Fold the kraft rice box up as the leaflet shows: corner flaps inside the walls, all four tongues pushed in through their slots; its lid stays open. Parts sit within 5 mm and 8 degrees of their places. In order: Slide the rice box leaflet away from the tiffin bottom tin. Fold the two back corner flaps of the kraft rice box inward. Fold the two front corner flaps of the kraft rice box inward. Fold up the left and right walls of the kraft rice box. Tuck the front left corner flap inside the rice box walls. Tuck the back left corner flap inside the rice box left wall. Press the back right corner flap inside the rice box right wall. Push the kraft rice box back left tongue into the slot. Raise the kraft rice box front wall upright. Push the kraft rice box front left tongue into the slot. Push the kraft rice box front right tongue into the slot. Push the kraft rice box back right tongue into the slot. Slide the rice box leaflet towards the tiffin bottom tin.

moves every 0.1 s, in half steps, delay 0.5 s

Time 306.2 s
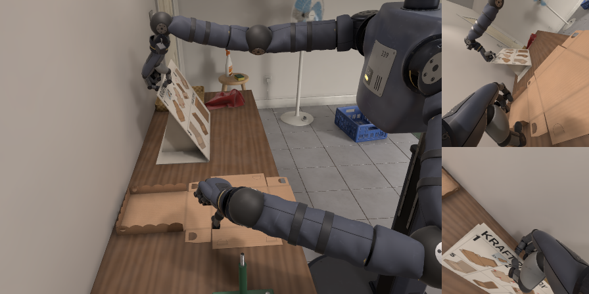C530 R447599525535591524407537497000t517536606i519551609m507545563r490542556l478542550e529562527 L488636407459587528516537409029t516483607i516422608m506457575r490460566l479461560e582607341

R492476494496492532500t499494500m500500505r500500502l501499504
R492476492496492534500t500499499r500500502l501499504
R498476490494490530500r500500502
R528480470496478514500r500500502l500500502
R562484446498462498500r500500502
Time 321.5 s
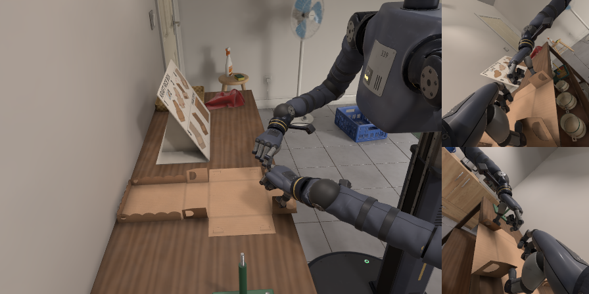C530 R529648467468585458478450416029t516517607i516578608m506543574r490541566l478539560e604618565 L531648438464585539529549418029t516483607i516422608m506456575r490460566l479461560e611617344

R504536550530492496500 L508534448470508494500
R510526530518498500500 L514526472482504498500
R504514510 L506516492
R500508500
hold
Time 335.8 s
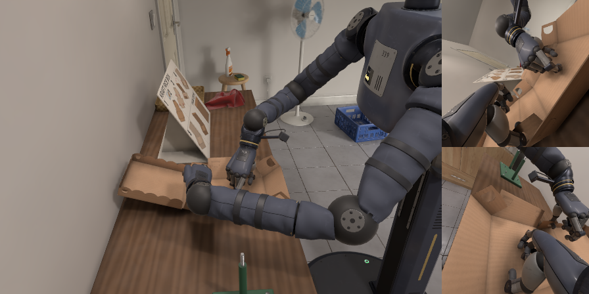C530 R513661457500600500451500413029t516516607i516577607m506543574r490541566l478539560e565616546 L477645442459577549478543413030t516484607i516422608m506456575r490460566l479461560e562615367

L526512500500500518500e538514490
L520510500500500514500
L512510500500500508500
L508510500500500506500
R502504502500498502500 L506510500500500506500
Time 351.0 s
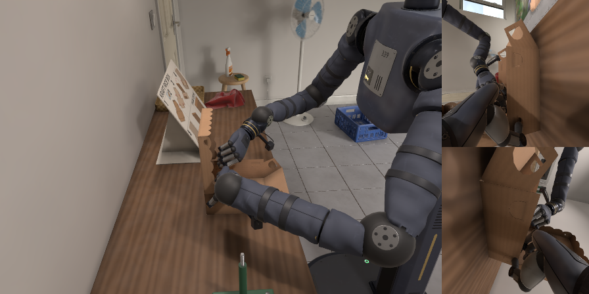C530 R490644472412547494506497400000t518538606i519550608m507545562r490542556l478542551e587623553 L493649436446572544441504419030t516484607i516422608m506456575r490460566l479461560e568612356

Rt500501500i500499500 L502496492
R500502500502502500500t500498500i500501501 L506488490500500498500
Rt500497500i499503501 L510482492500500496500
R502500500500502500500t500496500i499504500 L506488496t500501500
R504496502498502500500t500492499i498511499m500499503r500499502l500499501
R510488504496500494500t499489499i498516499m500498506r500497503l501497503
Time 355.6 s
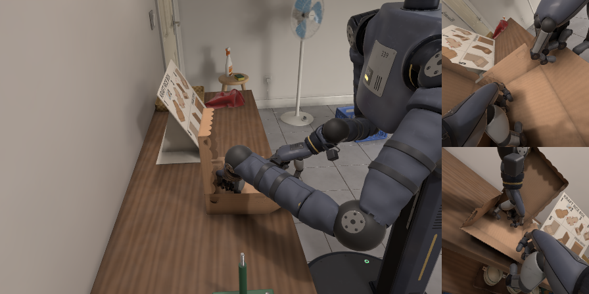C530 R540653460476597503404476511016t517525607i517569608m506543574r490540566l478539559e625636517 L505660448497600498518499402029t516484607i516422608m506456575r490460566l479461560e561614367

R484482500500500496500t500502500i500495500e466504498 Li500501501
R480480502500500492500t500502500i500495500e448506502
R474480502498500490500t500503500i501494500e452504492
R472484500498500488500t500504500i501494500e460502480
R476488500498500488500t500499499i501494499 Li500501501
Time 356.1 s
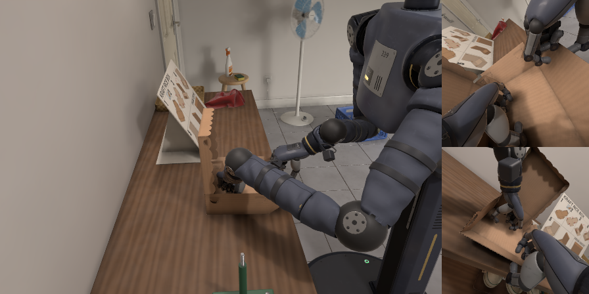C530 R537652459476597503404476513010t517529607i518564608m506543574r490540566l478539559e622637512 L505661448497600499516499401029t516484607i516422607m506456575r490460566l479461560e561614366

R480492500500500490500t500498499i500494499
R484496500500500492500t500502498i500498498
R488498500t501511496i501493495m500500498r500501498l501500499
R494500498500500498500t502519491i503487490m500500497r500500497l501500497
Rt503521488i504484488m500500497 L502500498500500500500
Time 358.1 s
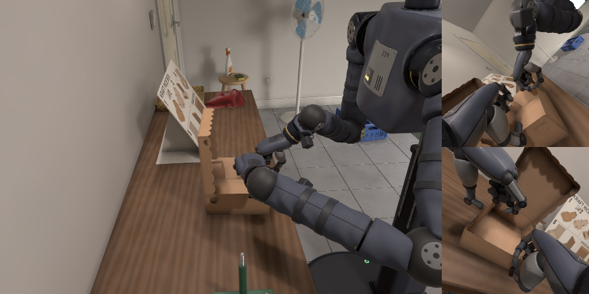C530 R528646459489599502402489513000t518538606i520550606m506544564r490541557l478542551e607638507 L517637433484583553494553415029t516484607i516422607m506456575r490460566l479461560e587614345

L500502502
hold
hold
R498504500 L500502502
L500502504
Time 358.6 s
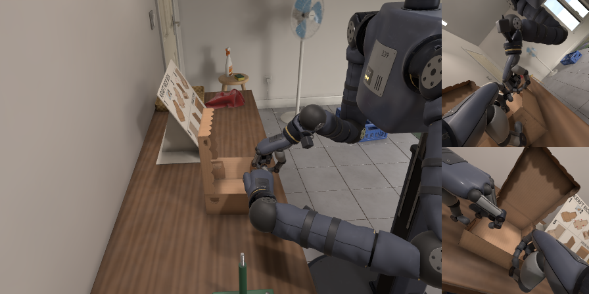C530 R528646459489599502402489513000t518538606i520550606m506545563r490543556l478542551e607638507 L521645434490580559489558420029t516484607i516422607m506457575r490460566l479461560e588617348

R498504500 L500500506
L500500508
L500500508
L500500508
L500500508500502498500t500499500
hold
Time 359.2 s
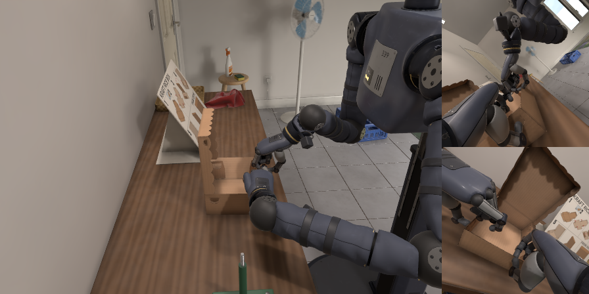C530 R528646459489599502402489513000t518538606i520550606m506545563r490543556l478542551e607638507 L522645435490580559489558419029t516484607i516422607m506457575r490460566l479461560e588617348

L500500504500500500500
L502500504
hold
Rt502515491i503486490 Lt500498499
Rt501505497i501495497 L498500500500502500500
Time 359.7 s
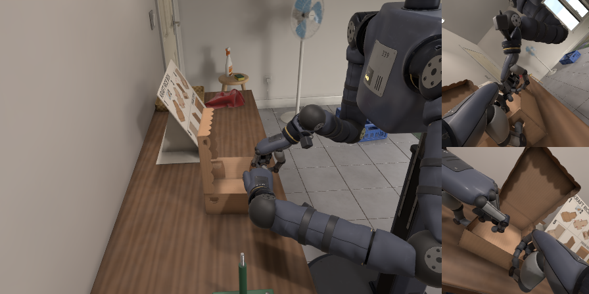C530 R528646459489599502402489514000t518538606i520550606m506545563r490543556l478542551e607638507 L521645436491580559489558419030t516484607i516422607m506457575r490460566l479461560e587617349

R500502498t500499500i500501500 L498500496
Rt500498500i500502500 L498500496500502500500
R500498498500498500500t500496500i499504500
R500482502500486502500t500495500i499505500
R500468506500472502500t500488501i498514501m500499505r500498504l501498502e468500546 Lt500501500
R500462508500456504500t499483502i497521501m500499506l501497503e437492588
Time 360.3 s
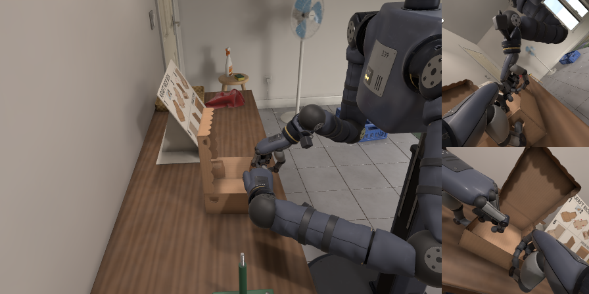C530 R528646459489599502402489514000t518538606i520550606m506545563r490543556l478542551e607638507 L521645436491580559489558419029t516484607i516422607m506456575r490460566l479461560e587617349

R500466512500446506500t497485502i497520501m500498508r500498507l500498505e435482612
R496480522498440510500t499491500m500499506r500500504e467474620
R494492530494436516500t499497500m500500505r500500503l500500502e493464634
R490498540490432526500m500500503r500500502l500500502e507442660
R486500548486428532500r500500502e509410674
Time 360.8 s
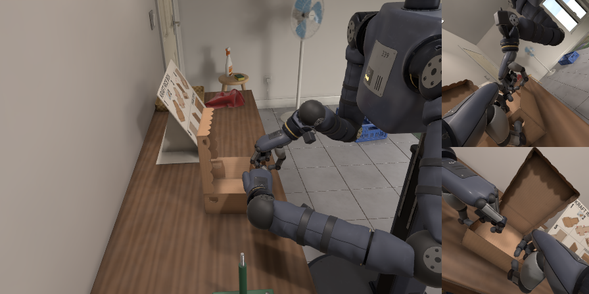C530 R528642459488599500401488498009t517529606i518560607m506545565r490542558l479541552e600637517 L521645435492580559488558419028t516483606i516422607m506457575r490460566l479461560e587617349

R486500550482434532500r500500502e503388662
R486500550480440530500r500500502l501500502e485370638
R488500542482454524500
R490500528488476514500r500499501
R494502516492488506500
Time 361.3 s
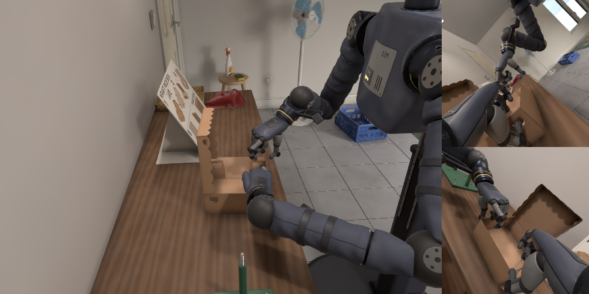C530 R525638466475596486423471443029t516517607i516577607m506543574r490541563l478539557e596623557 L521645435492580559488558419028t516483607i516422607m506457575r490460566l479461560e587617349

R498502508494490504500
R500502506496490504500
R498502508496492506500
R500500502494490506500
R500500502494490504500
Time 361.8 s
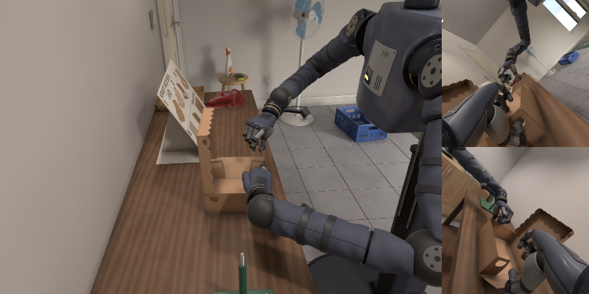C530 R522637475466586461460449424029t515517607i516577607m506543574r490540566l479539559e590598579 L521645435492580559488558419028t516483607i516422607m506457575r490460566l479461560e587617349

R494502514498494504500
R496504516498494504500
R500504512496492504500
R500508512492488508500
R500524518486480516500
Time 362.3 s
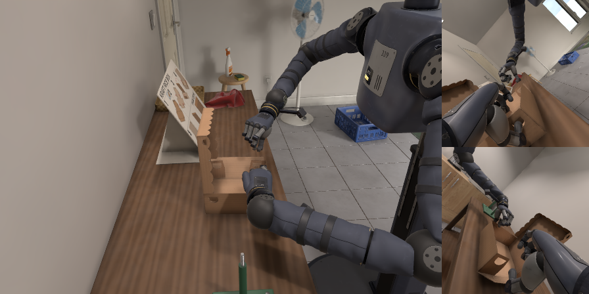C530 R522637476466582453470444423029t515517607i516577607m506543574r490540566l479539559e580583583 L521645435492581559488558419028t516483607i516422607m506457575r490460566l479461560e587617349

R502536518482476518500
R504540510486482510500e470516478
R502534500492492504500e476514482
Re488510490
R500504498
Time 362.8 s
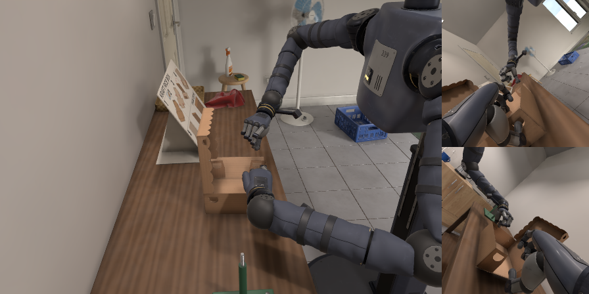C530 R521638480465578448478439424029t515517607i516577607m506543574r490540566l479539559e573573583 L521645435492580559488558419028t516483607i516422607m506457575r490460566l479461560e587617349

R502500500500500500500
hold
hold
R500500478498498500500
R500498456498496500500 L498500500500502500500
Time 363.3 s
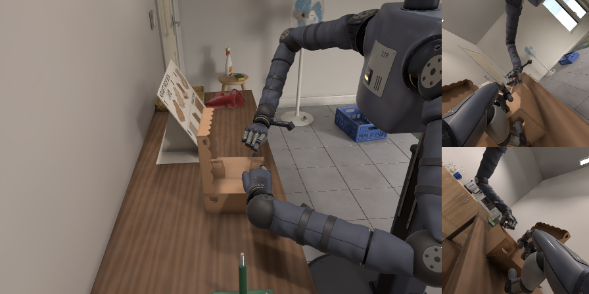C530 R521646482465568435494430429029t515517607i516577607m506543574r490540566l479539559e566575579 L521645435492581559488558419028t516483607i516422607m506457575r490460566l479461560e587617349

R498490446502492498500
R498484446506488494500
R498488456512484492500
R502498466518480490500
R500504476520480490500
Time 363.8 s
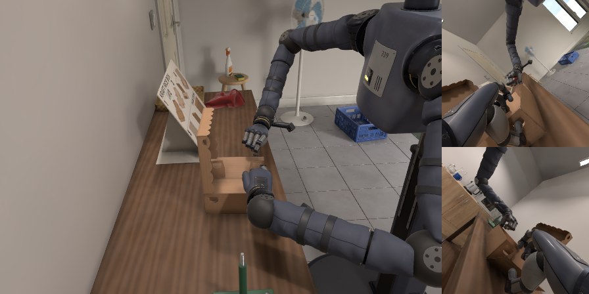C530 R521646477466567434495429430029t515517607i516577607m506543574r490540566l479539559e564577577 L521645435492581559488558419028t516483607i516422607m506457575r490460566l479461560e586617349

R500504482516484494500
R500502486510492496500
R500500490 L502500502
hold
Rt501500499
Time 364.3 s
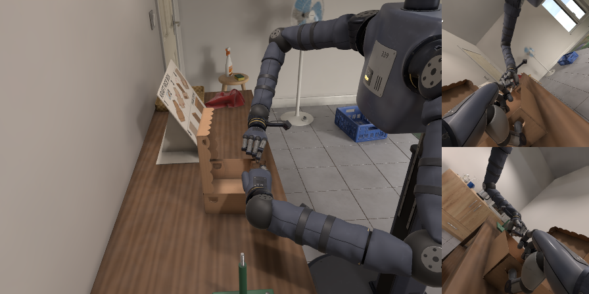C530 R522645466482577439502438421029t515517607i516577607m506543574r490540566l479539559e551570568 L521645435492581559487558419029t516483607i516422607m506456575r490460566l479461560e586617349

R502500496
hold
hold
R500494506 L500496496
R498492514500498502500 L496492488
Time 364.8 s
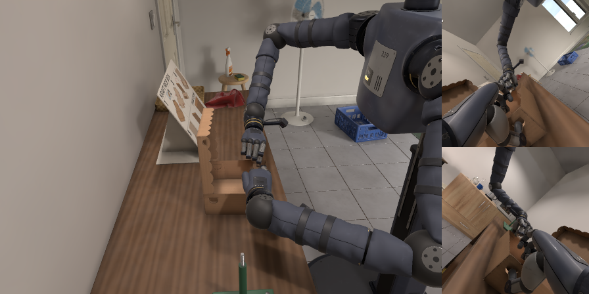C530 R522645464486580442503442419029t515516607i516577607m506543574r490540566l479539559e548568565 L521645435492581559487558419029t516484607i516422607m506457575r490460566l479461560e586617349

R490490516502496504500t499500500e502482506 L488488486498502502500
R478486514506494504500e494480496 L480486490496506506500
R468486510508490508500e488476490 L468488494492510510500
R462490506510488514500e480474480 L460490496490512514500
R458498504514486524500e480480478 L456496500488514524500
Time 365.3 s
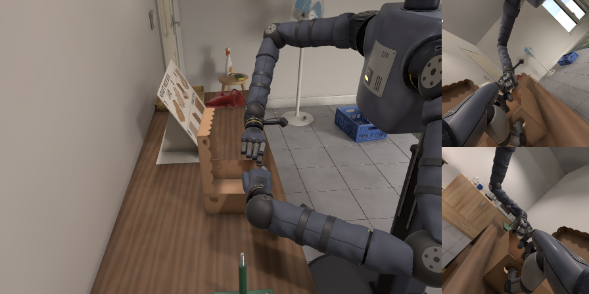C530 R522644465486580442504442419029t517517607i516577607m506543574r490540566l479539559e548567566 L521645434492581559487558419029t516483607i516422607m506457575r490460566l479461560e586617349

R454502502518484536500 L454502504488516538500
R450506498520482548500 L452508506486518552500
R448510498522482558500 L450510504484518560500
R450510498520484556500 L450508506484516558500
R456510498518486548500 L454510506484514550500e480494506
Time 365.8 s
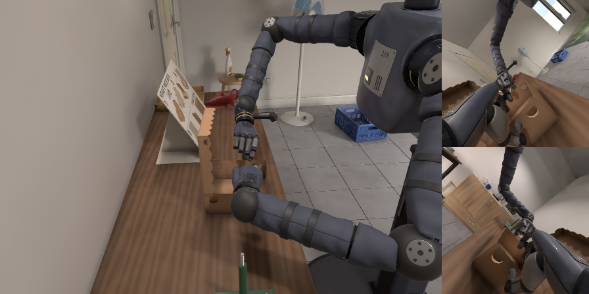C530 R513642468481583448519451415029t516517607i516577607m506543574r490540566l479539559e545560563 L511642432487583553472549417029t516483607i516422607m506457575r490460566l479461560e577614351

R464518496516488536500 L466518508486512536500
R472522494512490522500 L474522508490508522500
R486516496506494510500 L486516506496504510500
hold
hold
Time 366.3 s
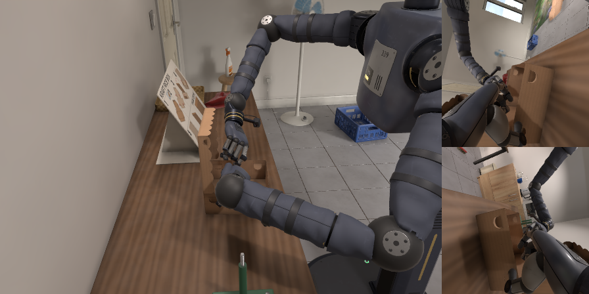C530 R499644468452576457547481414029t516517607i516577607m506543574r490540566l479539559e542559559 L498644433456576548444518419029t516483607i516422607m506457575r490460566l479461560e571614355

hold
hold
hold
R500504498500504500500 L498506504500504500500
R500508498 L496510508
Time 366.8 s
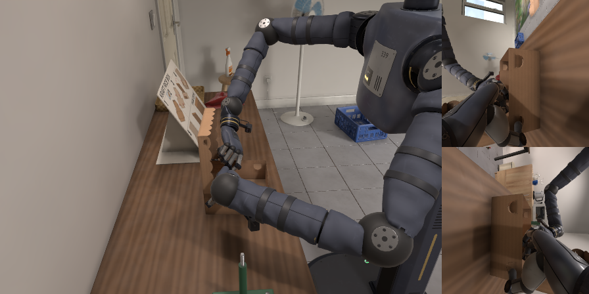C530 R494647467444572459555495416029t516517607i516577607m506543574r490540566l479539559e540561556 L493647435448572546438505422029t516483607i516422607m506457575r490460566l479461560e568614357

R500508496500502500500 L498506508500502500500
R500504494 L500502504
R500500492
R500498490 L502500502
hold
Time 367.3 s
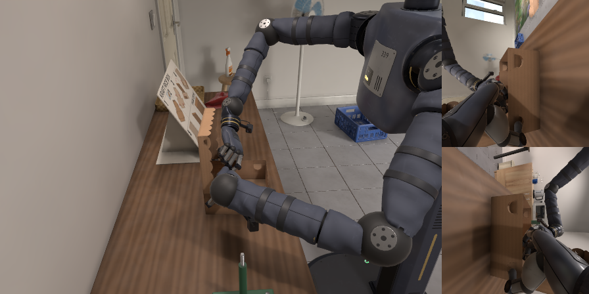C530 R494648467443572460553495415029t516517607i516577607m506543574r490540566l479539559e540562556 L492648436449572547437505423029t516483607i516422607m506457575r490460566l479461560e567614358

R502500496500500500500
R502500498
L500500502
hold
R500498504t499501500 L500498496
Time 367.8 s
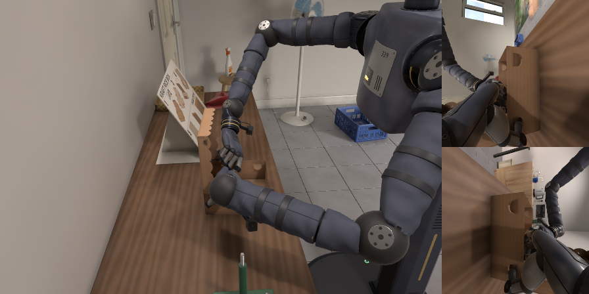C530 R494649465443572461552495415030t516516607i516577607m506543574r490540566l479539559e540563555 L492649436449572547437505423029t517484607i516422607m506456575r490460566l479461560e567614358

R502494510 L502494492
R508482510496504496500 L508484490504496496500
R514472508490508492500 L514472490508492492500
R520464512488510490500t501500500 L518464486510488488500
R524462516486512488500 L522462482512486484500
R528460520484516484500 L526460478514484482500
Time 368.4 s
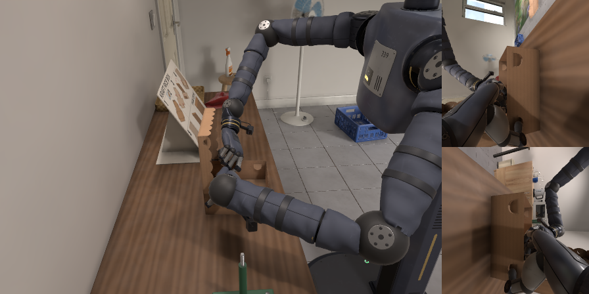C530 R494648466443572460552495415029t516517607i516577607m506543574r490540566l479539559e540562556 L492648435449572547436505423029t516483607i516422607m506456575r490460566l479461560e567614358

R532458524482518480500 L528458472516482478500
R534454528480522476500 L530456468516480474500
R540454532480524474500 L534454464516476472500
R544454538480528470500 L538452458516472470500
R542456538482528470500 L538454456516472470500
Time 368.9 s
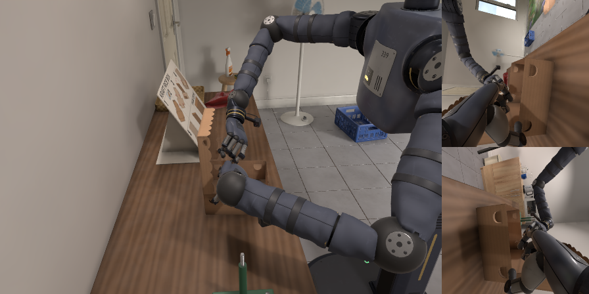C530 R500639470446573458541479411029t516517607i516577607m506543574r490540566l479539559e547560565 L498639431452574548448520417029t516483607i516422607m506457575r490460566l479461560e573613351

R526472524488518482500 L524472472510482480500
R508492508
L496500500
hold
L500500500
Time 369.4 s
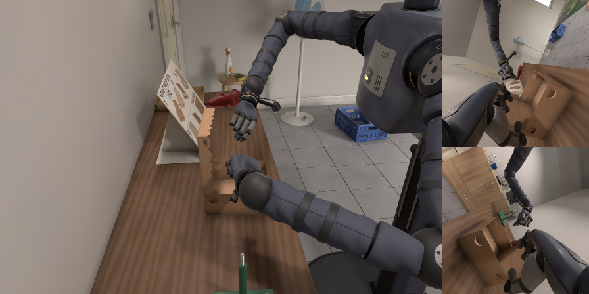C530 R511626479455578456511456411029t516517607i516577607m506543574r490540566l479539559e564558580 L508626420461578549477544413029t516483607i516422607m506457575r490460566l479461560e586608339

hold
R504498500
L502500498
hold
hold
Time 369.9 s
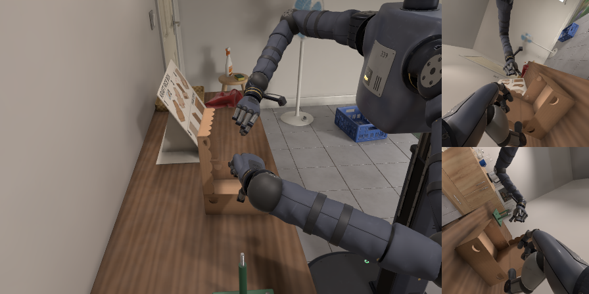C530 R512625480456578456507454411029t516517607i516577607m506543574r490540566l479539559e566558581 L508625419463579549481546413029t516483607i516422607m506456575r490460566l479461560e587607338

R502500500
hold
R496484506504506502500t501506499i501495500
R488456518510518508500
R480432528516530512500
R472418534518540514500t500502500i500497500
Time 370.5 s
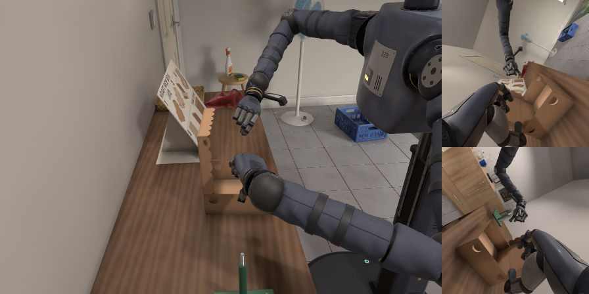C530 R512625481456578456507454411029t516517607i516577607m506543574r490540566l479539559e566558582 L509625419462578549481545413029t516483607i516422607m506456575r490460566l479461560e588607338

R464416538516544516500
R458424538514546514500t500499500
R452432538512548508500t500502499i501495499m500500499r500500499
R448438538510548506500t500501500i500499500m500501500r499500500
R444444536506548504500t500503499i501497499m500500499r500500499
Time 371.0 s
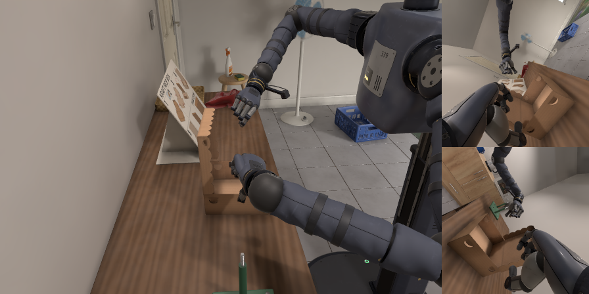C530 R509614486444578471495462408021t517522606i517572607m506543574r490540566l479539559e574554586 L509625419462578549481546413029t516483607i516422607m506456575r490460566l479461560e588607338

R440452536502548500500t500500501i500502501m500500501r500500501
R436460536500546496500
R432468537496546492500i499502501
R426476537494546488500
R422484537492544484500
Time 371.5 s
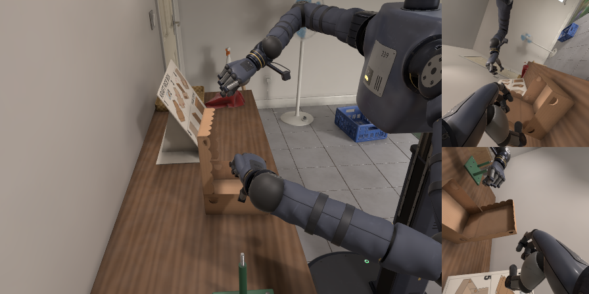C530 R496594498433574509457471415017t517524606i517568607m506544574r490540566l479539559e572551585 L509625419462578549481545413029t516483607i516422607m506457575r490460566l479461560e588607338

R420492537488542478500e452478460
R416498537486538476500e450476452
R412506537484536472500
R408516539482534468500
R414520535482528470500
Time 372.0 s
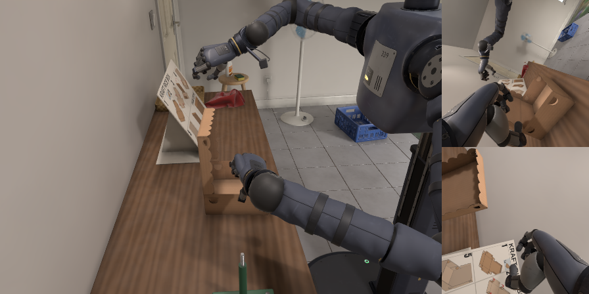C530 R477585509449580533422474443018t517524607i517570608m506543574r490540566l479539559e560546576 L509625419462578549481545413029t516483607i516422607m506457575r490460566l479461560e588607338

R426520529484520474500
R444518520486514478500
R460516516490510484500
R474510510494506492500
R486506506498502496500
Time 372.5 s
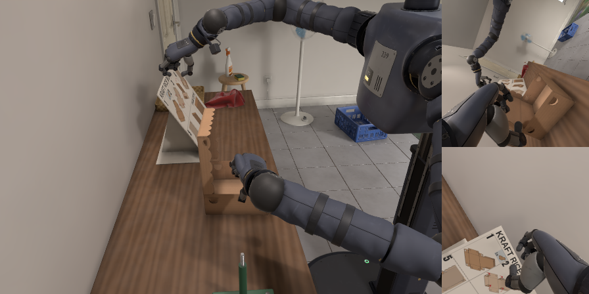C530 R455588520486594531403493477018t517524607i517570608m506543574r490540566l479539559e545543561 L509625419462578549481545413029t516483607i516422607m506457575r490460566l479461560e588607338

R494502504
R498500502
hold
hold
hold
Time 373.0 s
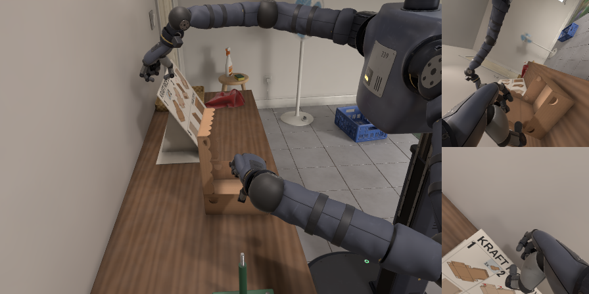C530 R443592524505597522401508488018t517524607i517570608m506543574r490540566l479539559e537546550 L509625419462578549481545413029t516483607i516422607m506457575r490460566l479461560e588607338

hold
R500500500
R498500500
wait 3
R506512502502504484500t501505500i501495500
R512522504504508470500
R510526504506508466500i501495500
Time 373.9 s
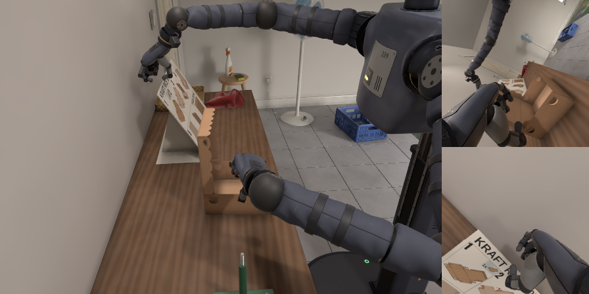C530 R443592524505597522401508487018t517524607i517570608m506543574r490540566l479539559e537546550 L509625419462578549481545413029t516483607i516422607m506457575r490460566l479461560e588607338

R508524504506506468500i500495500
R506516504504504478500t500501500i501495500
R504506504502504488500t500502500i501495500
R504502502500502494500t500503500i501495500
Rt500504500i500495500
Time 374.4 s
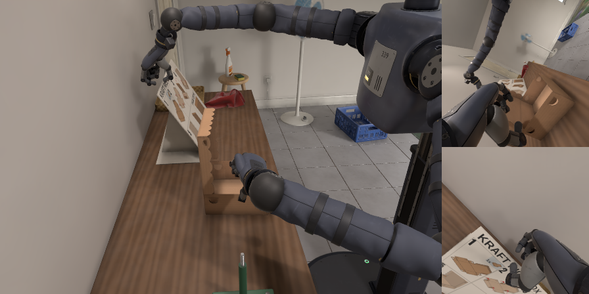C530 R445596525523594524404526492011t518528607i518565608m506543574r490540566l479539559e533547541 L509625419462578549481545413029t516483607i516422607m506457575r490460566l479461560e588607338

Rt500504500i500495500
Rt500504500i500495500
Rt500503500i501495500
Rt500503499
Rt499503499
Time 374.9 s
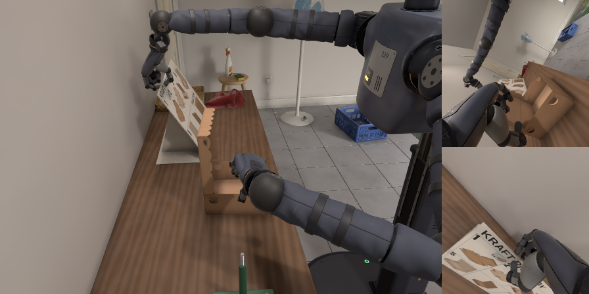C530 R447598525535590524407537495004t518532607i519558608m506543574r490540566l479539559e530548531 L509625419462578549481545413029t516483607i516422607m506457575r490460566l479461560e588607338

Rt500503499i500500499
Rt500502498i500495497r500500499
Rt501511493i502488491m500500497r500500497l500500498
Rt502518488i504481486
Rt503520486i505480484m500500497r500500497l501500497
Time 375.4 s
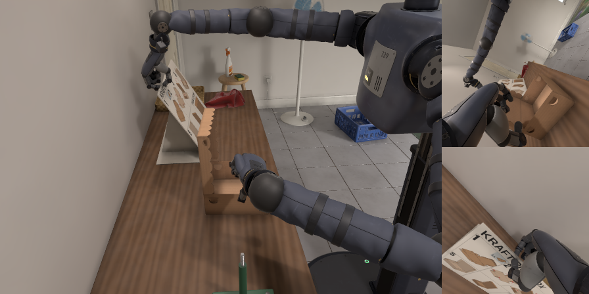C530 R447598525535590524407537495000t518537606i519552609m506543574r490540566l479539559e530548531 L509625419462578549481545413029t516483607i516422607m506456575r490460566l479461560e588607338

R502492504t503521486m500500497r500500497
R506486508496500502500t503522485i505480483m500500497r500500497l501501497
R512482512494498504500m500500497r500500497
R520478512494496504500m500500497r500500497l500500498e516484552
R532482504494490502500m500500497r500500497l500500498e526484562
R542486496496486502500
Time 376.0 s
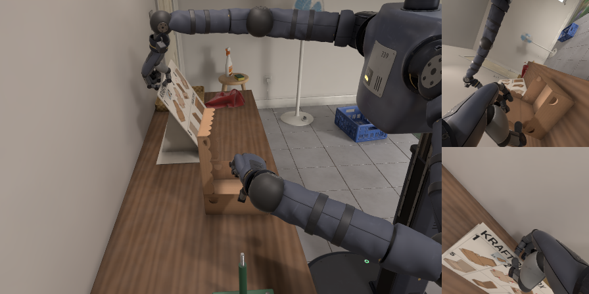C530 R447598525535590524407537495000t518537606i519551608m506543571r490540563l479539557e530548532 L509625419462578549481546413029t516483607i516422607m506457575r490460566l479461560e588607338

R556494490498482500500m500500497r500501498l500501498
R566496485498478498500
R576498485498474498500
R580498487500472500500m500501498r499501499l500501499e546494564
R578498491500474500500
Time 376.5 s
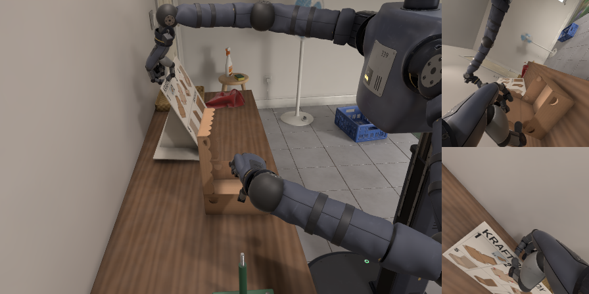C530 R452594527531592522407534488000t518537606i519551608m507544566r490540559l479540553e536545547 L509625419462578549481545413029t516483607i516422607m506456575r490460566l479461560e588607338

R572500495498476498500
R560504496500480498500r500502499
R548510494502484498500
R532514488504490498500
R518516486506494498500
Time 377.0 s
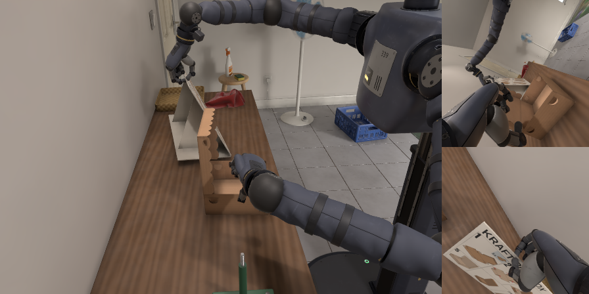C530 R471593524525592529412534468000t518537606i519551608m507544563r490541557l479541551e547544565 L509625419462578549481546413029t516483607i516422607m506457575r490460566l479461560e588607338

R508516486506496500500
R502514488504498500500
R500508494
hold
hold
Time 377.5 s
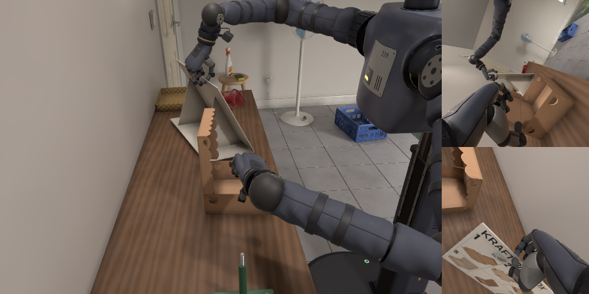C530 R484595523521592534417535456000t518537606i519551608m507545563r490543556l478541551e553546571 L509625419462578549481545413029t516483607i516422607m506456575r490460566l479461560e588607338

Rt502512493i503488492
Rt500499500i500499500
R500500498500500502500t500498500i500501500
Rt500497500i500503500
R500496500498498504500t500496500i499504500
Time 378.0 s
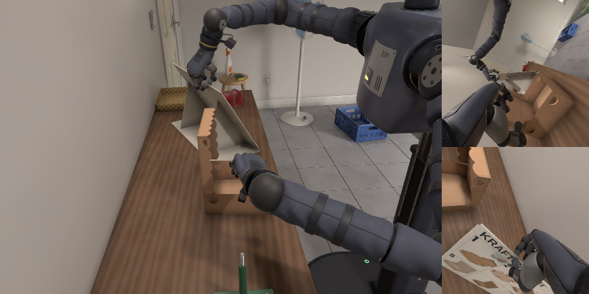C530 R485598521521591537418537456000t517537606i519551608m507545563r490543556l478541551e552546570 L509625419462578549481545413029t516483607i516422607m506457575r490460566l479461560e588607338

R500492498494498508500t500492500i498511500m500499503r500499502l500499501
R498486496490496514500t499486500i498517499m500499506r500497503l501497503
R498482494486494520500t498483503i497521499m500500507r500498506l500498505
R496478492484494526500t498489500i498515499m500500506r500499504l500499503
R496476490482494528500t499495500m500500506r500500503l500500502
R496476490480492528500r500500502l500501503
R500474492482492526500r500500502e538504528
